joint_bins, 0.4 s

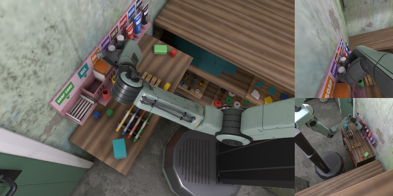R joints 8 15 95 -54 -85 128, 633 -273 1018, 63 -43 -64, -58 -81 -2, 10, tips 20 35 148, 21 75 150, 8 53 76, -14 52 67. Torso joints 745. Camera 504 155 1654, -3 -37 -93, -99 -11 7

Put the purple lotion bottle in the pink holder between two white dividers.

128 128 128 128 128 128 28 127 121 129 127 134 128 128 128 128 128 127 128 128
